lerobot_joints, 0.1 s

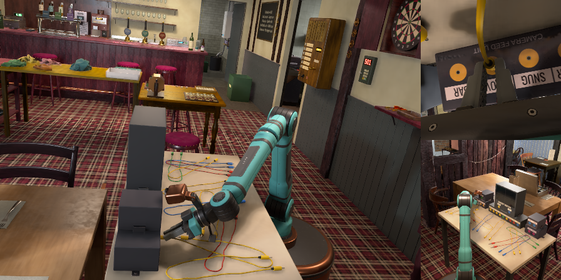R joints -44 21 96 -67 48 96, 797 492 45, 81 -17 -56, 20 98 -1, 12. Camera 1054 1528 767, -32 -89 -32, -95 30 12
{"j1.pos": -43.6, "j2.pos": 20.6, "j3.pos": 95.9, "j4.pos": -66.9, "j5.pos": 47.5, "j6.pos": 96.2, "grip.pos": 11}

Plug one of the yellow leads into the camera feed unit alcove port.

{"j1.pos": -43.6, "j2.pos": 20.5, "j3.pos": 95.9, "j4.pos": -66.7, "j5.pos": 47.6, "j6.pos": 96.0, "grip.pos": 28}
